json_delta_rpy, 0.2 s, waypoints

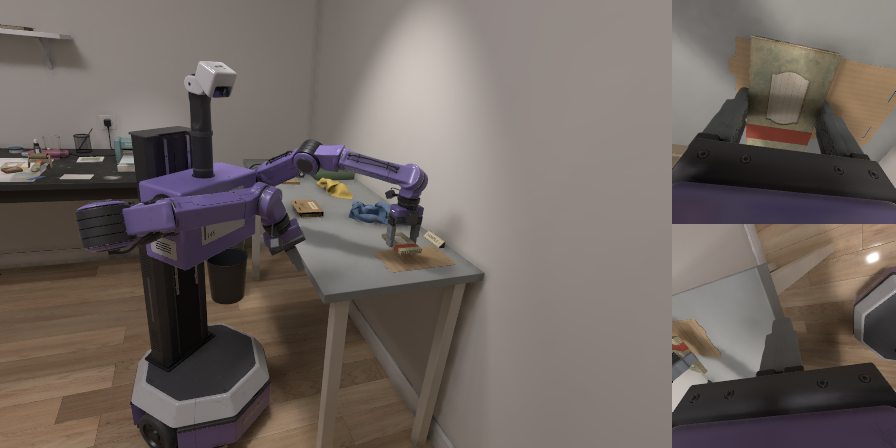R 465 -84 61, 33 32 -89, -68 -58 -45, 0. L 648 243 58, 0 0 -100, 67 74 0, 75. Base. Camera 924 -870 569, -39 84 -39, 89 45 9

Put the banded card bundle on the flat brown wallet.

{"right": {"position": {"x": -3.8, "y": 11.1, "z": -7.9}, "rotation": {"roll": -0.5, "pitch": -1.7, "yaw": 6.1}}, "left": {"position": {"x": 7.9, "y": -11.9, "z": -11.4}, "rotation": {"roll": -0.3, "pitch": -0.1, "yaw": -0.2}, "grip": 0.70}, "base": {"forward": -0.3, "left": 0.0, "turn_left": 0.0}}
